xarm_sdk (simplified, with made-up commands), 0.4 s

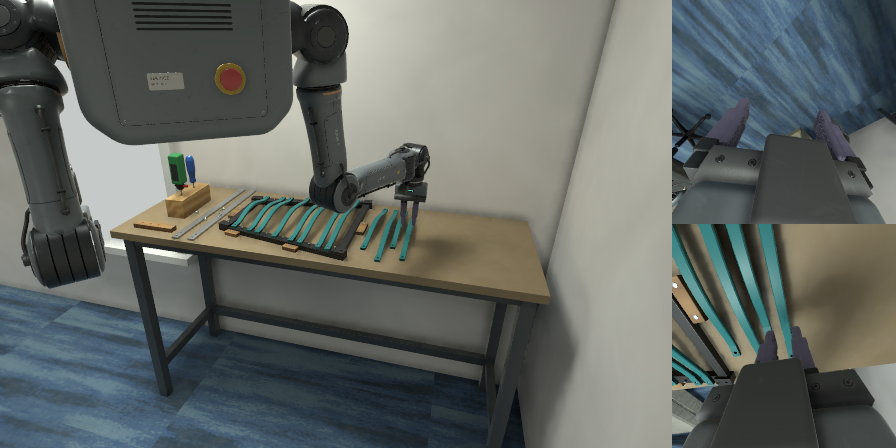R 237 -619 88, 0 0 -100, -61 -79 0, 24. L 259 294 133, 0 0 -100, 0 -100 0, 94. Base. Camera -797 54 641, 84 -34 -42, -38 -93 0
right.set_servo_cartesian([237.2, -619.0, 88.0, -179.7, 0.0, -37.9])
right.set_gripper_position(213)
left.set_servo_cartesian([259.2, 294.4, 132.9, 180.0, 0.0, 0.0])
left.set_gripper_position(850)
base.move(0.0, 0.0, 0.0)

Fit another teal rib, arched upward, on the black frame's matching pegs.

right.set_servo_cartesian([274.4, -648.0, 62.7, -179.8, -0.1, -37.9])
left.set_servo_cartesian([259.1, 294.2, 132.8, 180.0, 0.0, 0.0])
base.move(-0.1, -0.1, 0.0)
